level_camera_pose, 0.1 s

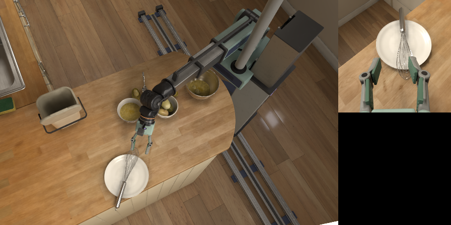R -23 1176 361, -18 69 -70, -97 -1 24, 53. Base. Camera 1306, 8 91 42, 100 -9 0
R494794340482569430403499524053 B500500500

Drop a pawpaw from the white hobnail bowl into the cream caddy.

R503793358482569430403499524053
